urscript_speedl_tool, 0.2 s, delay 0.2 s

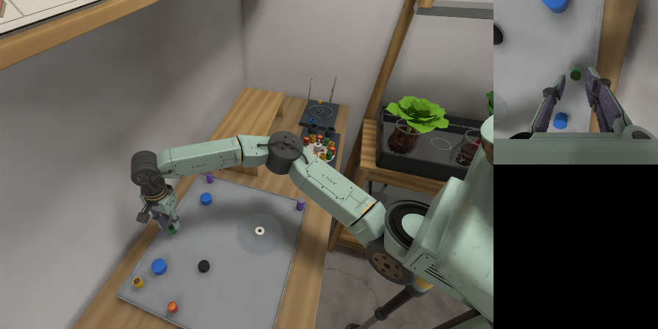R -268 697 441, 0 100 0, -93 0 37, 36. Base. Camera 762, -2 71 70, 100 3 0

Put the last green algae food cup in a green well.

speedl(in_tool([-0.001, 0.000, 0.047, 0.00, 0.00, 0.00]), a=5)
rq_move(178)
set_base([0.000, 0.000, 0.00])
